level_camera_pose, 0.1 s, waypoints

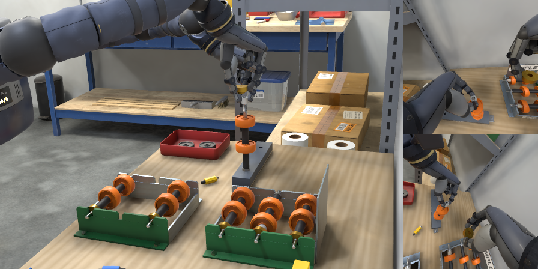R 71 256 1021, 0 100 0, 86 0 51, 20, tips 14 26 124, 25 61 126, 6 61 125, -10 43 56, -22 41 51. L 89 313 1144, 5 89 -45, -100 2 -6, 5, tips 15 -30 124, 16 -55 126, 7 -45 63, -10 -43 56, -22 -41 51. Base. Camera 523, -1 33 94, 100 4 0
R518564505500600500586500551020t500500500i500500500m500500500r500500500l500500500 L522578536505589455400502494005t500500500i500500500m500500500r500500500l500500500 B500500500

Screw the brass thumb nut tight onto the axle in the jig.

R518564505500600500586500551006t501513497i498493498m500496499l501499501 L522586536505589455400502494000t502488497i502512496l501501501
